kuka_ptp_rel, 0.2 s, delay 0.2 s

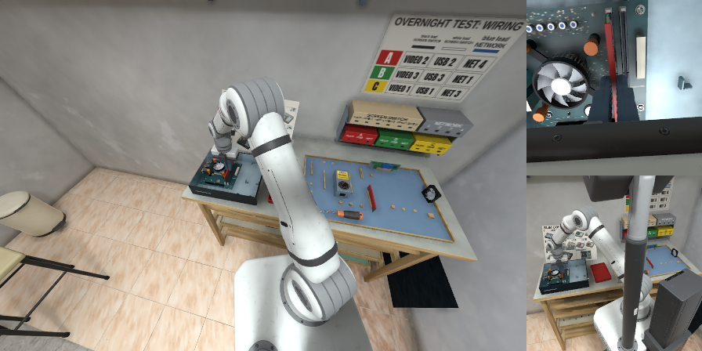R joints -24 41 92 0 47 43, 596 236 910, 0 -1 -100, -33 -94 1, 5. Torso joints 505. Base. Camera 0 141 1536, 64 -8 -76, -12 -99 0

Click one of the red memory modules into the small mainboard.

PTP_REL {A1 0.10, A2 0.46, A3 0.08, A4 0.02, A5 -0.52, A6 -0.11}
GRIP(0.0)
